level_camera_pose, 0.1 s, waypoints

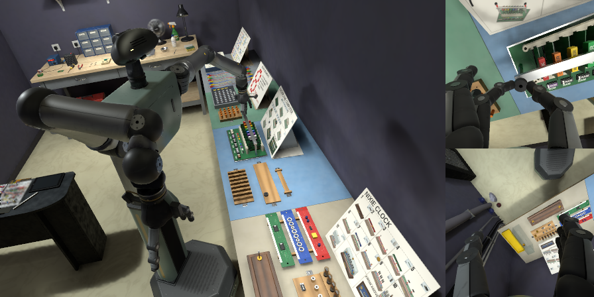R -210 603 474, 0 100 0, 34 0 94, 126, tips 0 -75 145, 23 74 147, 0 74 147, -23 74 147. L 12 1051 1801, 1 100 0, -29 0 -96, 17, tips 0 20 144, 23 -78 145, 0 -15 145, -23 -78 145. Base. Camera 1188, -8 59 80, 99 13 0
R448651368500600500534500594126t500500500i500500500m500500500r500500500 L503763700501600500471500404017t500500500i500500500m500500500r500500500 B500500500

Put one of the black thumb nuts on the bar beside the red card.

R447651369500600500534500594126 L503763700501600500471500404003t500485494i500499500m500522490
